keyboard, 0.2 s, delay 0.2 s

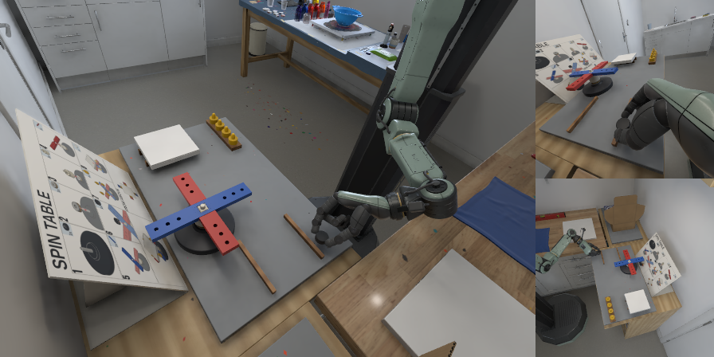R 197 543 356, -59 66 -47, -62 0 78, 13, tips 20 33 148, 20 79 150, 8 53 82, -13 48 74. Base. Camera 606, 8 71 70, 99 -11 0

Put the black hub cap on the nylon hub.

> a34 r32 w4 q3 x13 middle 0 1 -3 ring 0 1 -3
